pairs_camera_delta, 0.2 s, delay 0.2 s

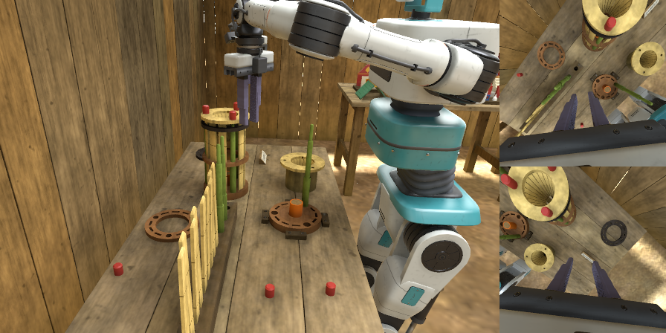R 10 -315 1331, -1 91 41, -43 -38 82, 48. L -2 -126 936, -1 91 42, 71 -29 65, 28. Base. Camera 608, 2 -91 -41

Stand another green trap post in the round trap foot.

R: position x=+0 y=+0 z=+0 | L: position x=-65 y=+27 z=-23 rotation rx=-0.1 ry=-0.2 rz=+0.4 | base forward=+0 left=+0 turn_left=+0.0
